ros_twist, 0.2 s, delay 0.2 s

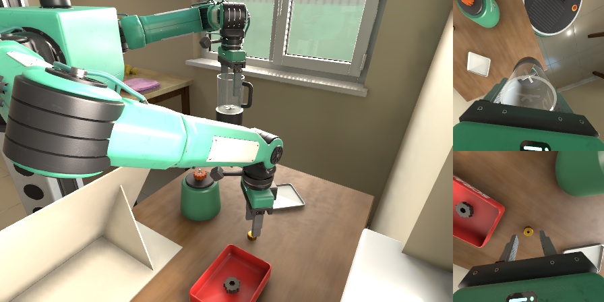R 591 -288 848, -1 0 -100, -22 97 0, 46. L 516 84 1073, 0 0 -100, -43 90 0, 87. Base. Camera 538 -798 1329, -3 87 -49, 100 5 3

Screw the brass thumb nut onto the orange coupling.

right_twist: {linear: {x: 0.000, y: -0.001, z: -0.063}, angular: {x: 0.00, y: 0.00, z: 0.00}}
right_gripper: {position: 0.046}
left_twist: {linear: {x: 0.000, y: 0.000, z: 0.000}, angular: {x: 0.00, y: 0.00, z: 0.00}}
left_gripper: {position: 0.070}
cmd_vel: {linear: {x: 0.000, y: 0.000}, angular: {z: 0.00}}
